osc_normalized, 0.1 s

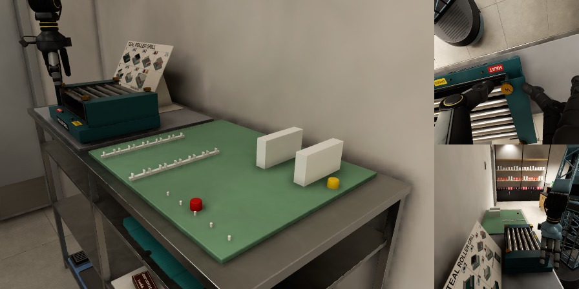R 696 288 165, -2 -3 -100, 63 77 -3, 56, tips 0 -39 176, 30 125 156, 0 41 179, -30 123 159. Base. Camera -88 -853 384, 81 47 -36, 50 -86 0

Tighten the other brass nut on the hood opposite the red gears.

[0.003, -0.001, 0.014, 0.000, 0.000, 0.000, 0.26, 0.000, 0.000, 0.000, 0.000, 0.000, 0.000, 0.000, 0.000, 0.000, 0.000, 0.000, 0.000, 0.000, 0.000, 0.000]
